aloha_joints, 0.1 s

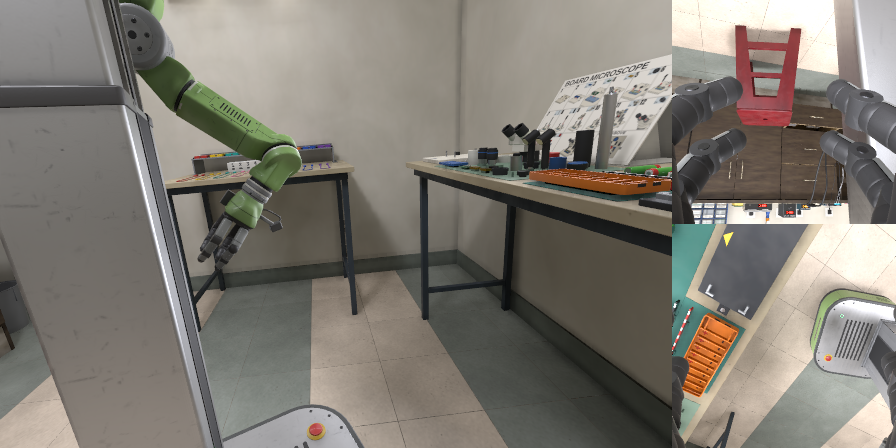R joints 23 -6 93 30 111 155 -103, 486 -386 1141, 1 -5 -100, -98 -21 0, 126, tips 18 -74 147, 18 74 147, -18 74 147, -18 -74 147. L joints -9 -47 29 70 144 115 -126, -11 202 734, -67 7 -74, -10 -99 -1, 49, tips 18 33 147, 18 -33 146, -18 -33 146, -18 33 146. Torso joints 837. Base. Camera -26 -477 943, 40 88 -26, 90 -43 -8
[-0.154, -0.817, 0.502, 1.219, 2.508, 2.007, -2.196, 0.39, 0.018, 0.033, 0.147, 0.018, -0.033, 0.146, -0.018, -0.033, 0.146, -0.018, 0.033, 0.146, 0.404, -0.108, 1.629, 0.529, 1.935, 2.713, -1.794, 1.00, 0.018, -0.074, 0.147, 0.018, 0.074, 0.147, -0.018, 0.074, 0.147, -0.018, -0.074, 0.147, 0.837, 0.000, 0.000, 0.000]

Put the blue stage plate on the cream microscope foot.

[-0.133, -0.816, 0.504, 1.215, 2.496, 2.006, -2.213, 0.39, 0.018, 0.033, 0.147, 0.018, -0.034, 0.147, -0.018, -0.034, 0.147, -0.018, 0.032, 0.147, 0.397, -0.110, 1.633, 0.528, 1.930, 2.715, -1.791, 1.00, 0.018, -0.074, 0.147, 0.018, 0.074, 0.147, -0.018, 0.074, 0.147, -0.018, -0.074, 0.147, 0.837, 0.008, 0.015, -0.011]
